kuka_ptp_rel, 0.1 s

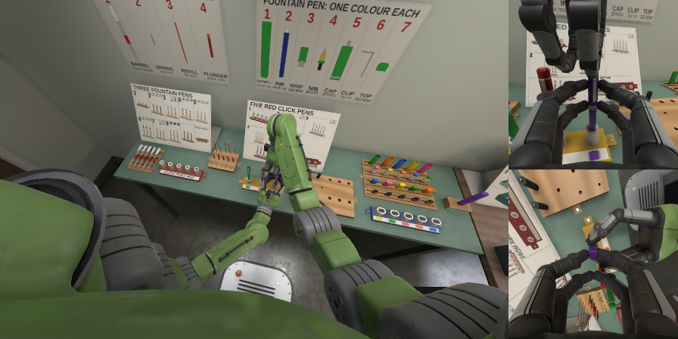R joints -26 17 30 61 129 136 -8, 529 24 149, 0 0 -100, -95 30 0, 9, tips 18 -12 146, 18 13 146, -18 6 144, -18 -6 144. L joints -39 -9 -2 79 47 43 27, 519 6 102, 99 -15 -2, -15 -99 0, 11, tips 19 13 146, 18 -14 146, -18 -14 146, -18 13 145. Torso joints 807. Base. Camera 100 15 840, 51 11 -86, 22 -98 0

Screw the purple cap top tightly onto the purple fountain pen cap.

R: PTP_REL {A1 0.27, A2 0.96, A3 -1.74, A4 1.03, A5 -0.24, A6 0.14, A7 10.92}
R: GRIP(0.0)
L: GRIP(0.0)
